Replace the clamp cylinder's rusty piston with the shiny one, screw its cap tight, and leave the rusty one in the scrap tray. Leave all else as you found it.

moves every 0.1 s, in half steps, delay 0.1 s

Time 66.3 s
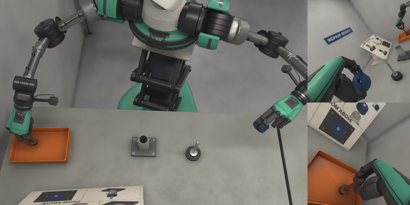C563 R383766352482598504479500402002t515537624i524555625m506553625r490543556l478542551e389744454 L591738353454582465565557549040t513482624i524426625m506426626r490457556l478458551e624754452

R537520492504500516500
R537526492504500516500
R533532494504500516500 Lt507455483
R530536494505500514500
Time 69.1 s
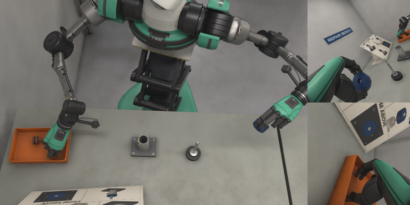C563 R400787349451586511479500402038t515518624i524571625m506571625r490541566l479539559e397752446 L591738353454582465565557549040t515482624i524426625m506427626r490457556l478458551e624754452

R500472500t500502500
R501448501499498499500t500503500
R506428503497496497500t500504500
R511418503494492494500
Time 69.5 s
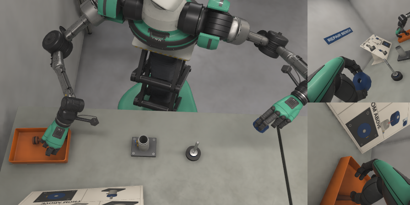C563 R400778349452587509481499402036t515521624i524571625m506571625r490541566l479539559e396749446 L591738353454582465565557549040t515482624i524426625m506427626r490457556l478458551e624754452

R523404503490484490500
R537398504486476486500
R555406503483472483500e484478510
R571424501482472481500e491486505
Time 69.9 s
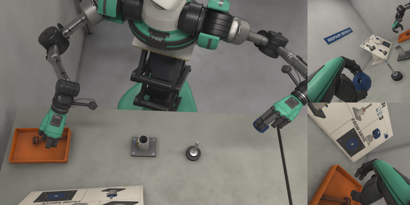C563 R408758348460591494495491401034t515522624i524571625m506571625r490541566l479539559e393744447 L591738353454582465565557549040t515482624i524426625m506427626r490457556l478458551e624754452

R591448499482472481500
R602464499483472483500
R609476498483472483500
R609480498483474483500
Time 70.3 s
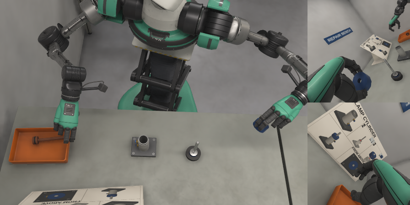C563 R429749348475594475513478403034t515522624i524571625m506571625r490541566l479539559e395746446 L591738353454582465565557549040t515482624i524426625m506427626r490457556l478458551e624754452

R608482496483474483500
R608480496483474483500e517516483
R608482496483474483500
R609484498485474484500
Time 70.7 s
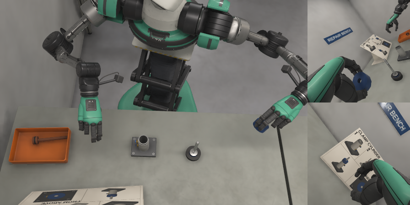C563 R453745346492592461527464411034t515522624i524571625m506571625r490541566l479539559e399749442 L591738353454582465565557550040t515482624i524426625m506427626r490457556l478458551e624754452

R609488498490474487500
R610488497495476491500
R612490492506478497500
R613494491517480503500
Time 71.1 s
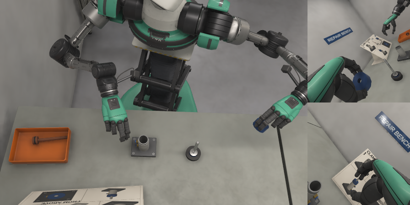C563 R476743346505591458540460417034t515522624i524571625m506571625r490541566l479539559e408751433 L591738353454582465565557549040t515482624i524426625m506427626r490457556l478458551e624754452

R613496491521480505500
R615498492521480507500
R615498492521480507500
R615498492520482506500
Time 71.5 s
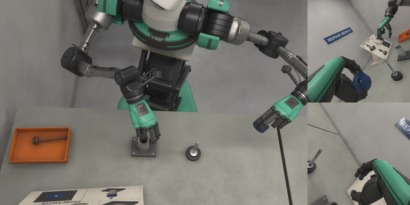C563 R500743344505596474553476419034t515522624i524571625m506571625r490541566l479539559e425744419 L591738353454582465565557550040t515482624i524426625m506427626r490457556l478458551e624754452

R615500492520482506500
R616502494520480506500e588440462
R613510494523480506500e580424470
R603520492520482506500e580424479
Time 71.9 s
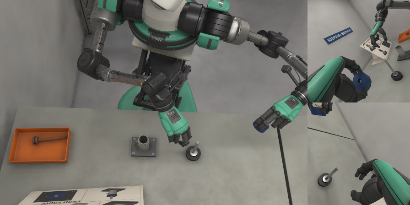C563 R524744343502599490565491425034t515522624i524571625m506571625r490541566l479539559e444731411 L591738353454582465565557550040t515482624i524426625m506427626r490457556l478458551e624754452

R582530493515484505500e567438489
R557532493513488502500e550458497
R526522495e524480499
R506508497501498499500
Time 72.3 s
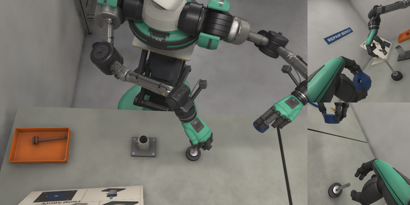C563 R537750343499600500572501430034t515522624i524571625m506571625r490541566l479539559e455722409 L592738353454582465565557550040t515482624i524426625m506427626r490457556l478458551e624754452

hold
hold
R503520503e492504500
R506544506e489504500
